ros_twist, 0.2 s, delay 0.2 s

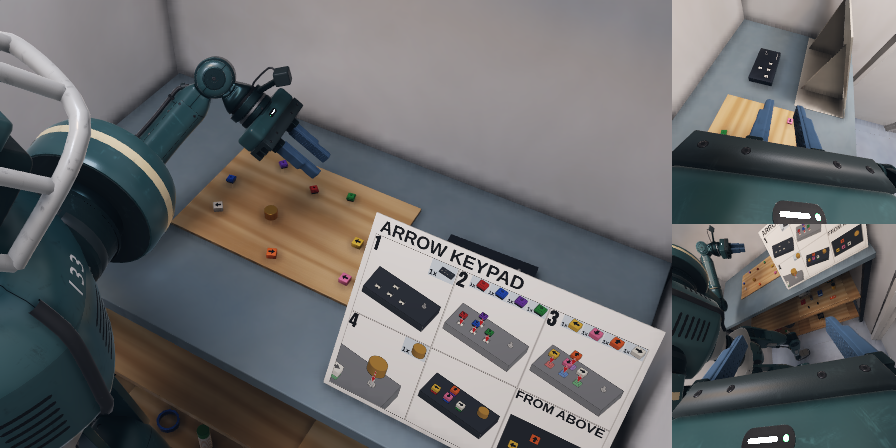R 344 -204 1179, -5 83 -55, 92 -17 -35, 110. L 214 543 1036, 82 -5 -57, -11 -99 -7, 29. Base. Camera 491 -307 1852, -19 65 -73, 95 30 2

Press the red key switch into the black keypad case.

right_twist: {linear: {x: 0.000, y: 0.000, z: 0.000}, angular: {x: 0.00, y: 0.00, z: 0.00}}
right_gripper: {position: 0.110}
left_twist: {linear: {x: -0.115, y: 0.109, z: -0.134}, angular: {x: -0.07, y: 0.17, z: 0.66}}
left_gripper: {position: 0.029}
cmd_vel: {linear: {x: 0.000, y: 0.000}, angular: {z: 0.00}}
